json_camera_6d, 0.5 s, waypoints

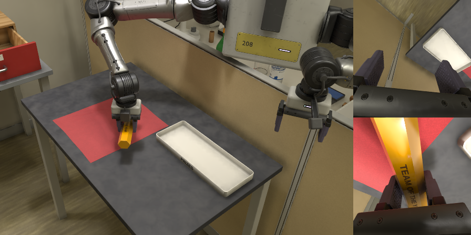R -172 31 1256, -4 79 61, 100 4 1, 41. L 306 28 890, -4 80 61, -94 -23 25, 94. Base. Camera 876, 4 -80 -60
{"right": {"position": [-0.172, 0.031, 1.256], "rotation": [0.015, -0.606, 0.795, 0.999, 0.041, 0.013], "gripper": 0.041}, "left": {"position": [0.306, 0.028, 0.890], "rotation": [-0.341, 0.559, -0.756, -0.939, -0.235, 0.251], "gripper": 0.094}, "base": [0.000, 0.000, 0.000]}

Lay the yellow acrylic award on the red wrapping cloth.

{"right": {"position": [-0.238, -0.032, 1.353], "rotation": [-0.569, -0.520, 0.637, 0.821, -0.321, 0.471], "gripper": 0.022}, "left": {"position": [0.306, 0.029, 0.889], "rotation": [-0.341, 0.559, -0.756, -0.939, -0.234, 0.251], "gripper": 0.094}, "base": [0.000, 0.000, 0.000]}
